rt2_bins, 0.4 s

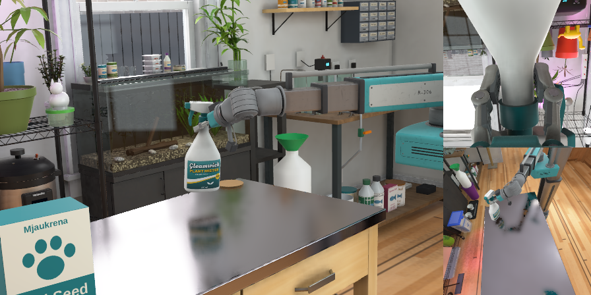R 523 584 1149, 90 -2 -43, 2 100 0, 29. Camera -818 1754 1459, 72 -67 -20, -68 -73 -4

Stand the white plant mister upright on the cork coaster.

0 166 64 127 128 129 135 251
